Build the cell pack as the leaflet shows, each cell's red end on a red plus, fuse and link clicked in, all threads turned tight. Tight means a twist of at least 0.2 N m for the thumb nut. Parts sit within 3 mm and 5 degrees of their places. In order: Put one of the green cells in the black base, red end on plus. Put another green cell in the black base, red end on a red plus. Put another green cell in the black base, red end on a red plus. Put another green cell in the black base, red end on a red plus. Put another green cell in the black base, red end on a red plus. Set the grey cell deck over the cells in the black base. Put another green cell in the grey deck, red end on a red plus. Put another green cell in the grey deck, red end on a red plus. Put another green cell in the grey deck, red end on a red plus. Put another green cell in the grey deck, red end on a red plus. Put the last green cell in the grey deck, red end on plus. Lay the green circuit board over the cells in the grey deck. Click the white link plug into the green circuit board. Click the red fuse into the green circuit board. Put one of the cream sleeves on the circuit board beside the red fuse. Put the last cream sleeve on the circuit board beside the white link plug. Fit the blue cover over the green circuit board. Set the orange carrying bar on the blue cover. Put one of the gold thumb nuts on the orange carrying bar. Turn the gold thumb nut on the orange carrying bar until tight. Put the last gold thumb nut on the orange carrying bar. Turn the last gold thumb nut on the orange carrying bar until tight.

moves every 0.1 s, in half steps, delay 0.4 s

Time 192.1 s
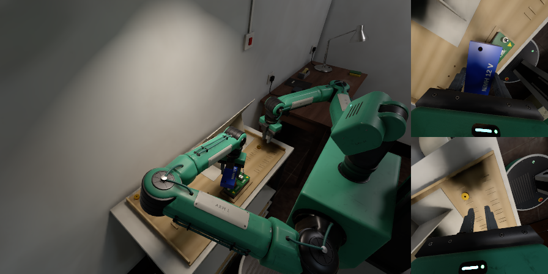C542 R586701462500600500556500417024e674645493 L533697402500600500593500463057e476626331

hold
hold
hold
L500498497
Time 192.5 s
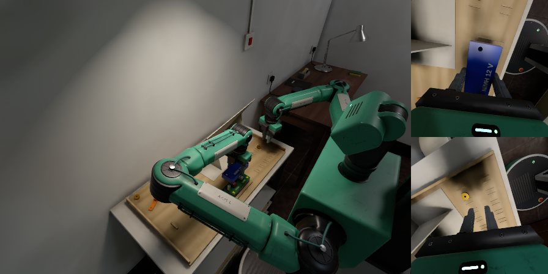C542 R586701462500600500556500417024e674645493 L539700409500600500574500433057e479629341

hold
L499498496
hold
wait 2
L509500482
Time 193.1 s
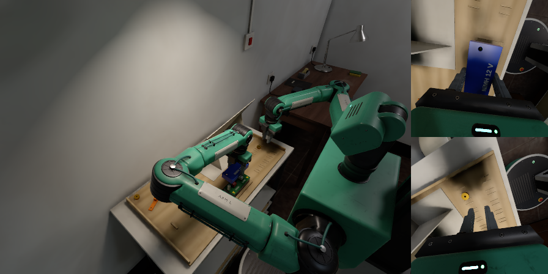C542 R586701462500600500556500417024e674645493 L539700409499600500574500433057e479628341

L518504469
L517508470
L512516477
L507528486499500498500
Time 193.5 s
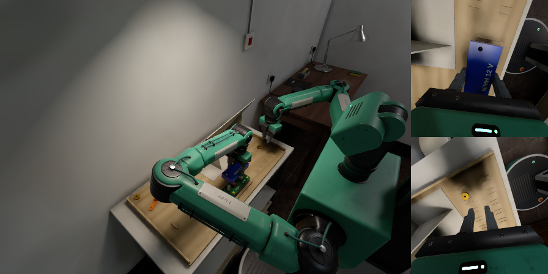C542 R586701462500600500556500417024e674645493 L539700409499600500574500433057e479628341

L502534496
L500526500
L500512497
L500504497
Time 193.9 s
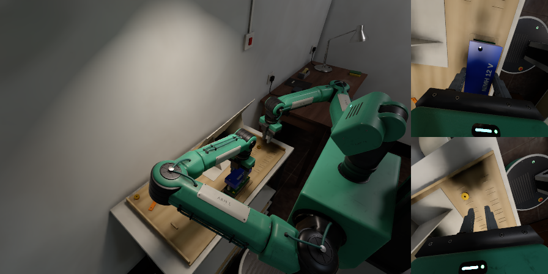C542 R586701462500600500556500417024e674645493 L542703404499600500574500433057e479629339

L500504497
L500504497
L500504497
hold
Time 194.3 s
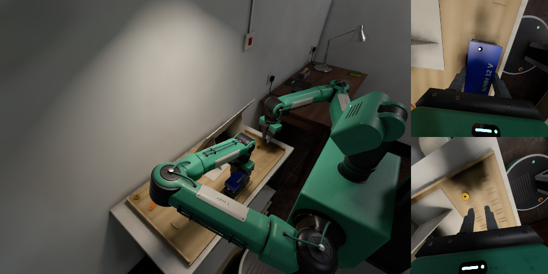C542 R586701462500600500556500417024e674645493 L543708404500600499574500433057e478633340

hold
hold
L502502499
L502506499
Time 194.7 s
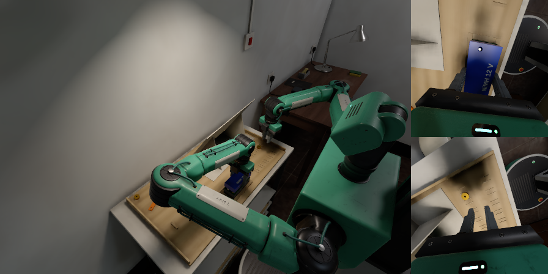C542 R586701462500600500556500417024e674645493 L542709404500600499574500433057e478633340

L500510497
L500510497
L500510497
L500514497
L500498497500500500500
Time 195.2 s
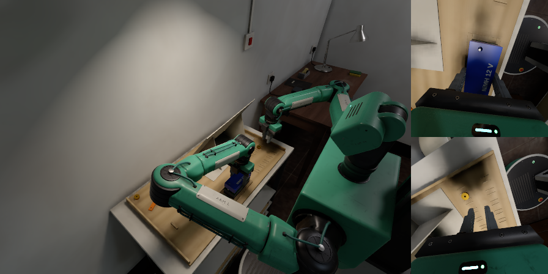C542 R586701462500600500556500417024e674645493 L543710404500600499574500433057e478634341

hold
hold
hold
hold
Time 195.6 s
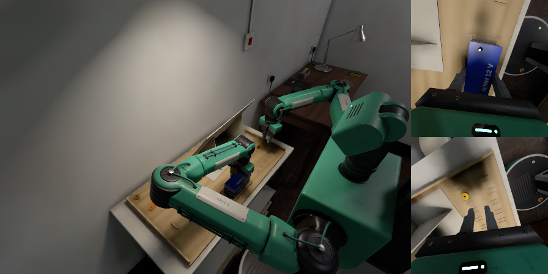C542 R586701462500600500556500417024e674645493 L543711404500600501574501433057e478634341

hold
L502500499
L503502500
L500502497
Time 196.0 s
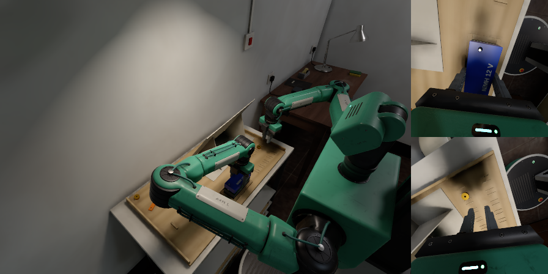C542 R586701462500600500556500417024e674645493 L542711404500600500574500433057e478635340

L498502494
L497502497
L497502500
L502502499
L506500495
hold
